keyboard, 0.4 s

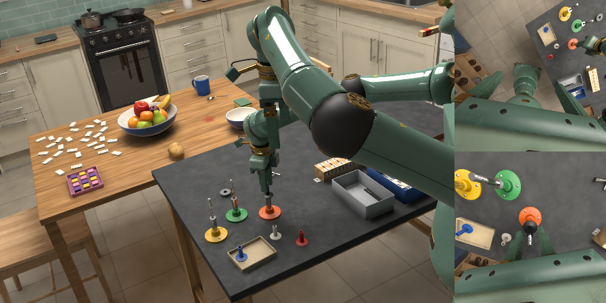R 12 786 1142, 0 100 0, 40 0 92, 30. L 50 440 841, 0 100 0, 28 0 96, 110. Camera 899, -7 49 87, 99 14 0

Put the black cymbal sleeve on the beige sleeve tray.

R> f10
